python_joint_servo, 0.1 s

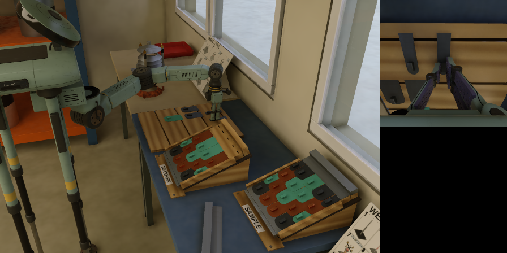R joints -38 98 87 67 84 96 -25, 857 54 23, 0 0 -100, -6 -100 0, 11. Torso joints 574. Base. Camera 169 -1491 942, 29 81 -50, 94 -34 0
arm.servo_j([-0.670, 1.705, 1.513, 1.161, 1.470, 1.679, -0.444])
arm.gripper.move(0.011)
torso.move(0.574)
base.move(0.000, 0.000, 0.000)

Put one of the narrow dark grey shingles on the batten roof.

arm.servo_j([-0.670, 1.710, 1.510, 1.159, 1.467, 1.684, -0.443])
arm.gripper.move(0.000)
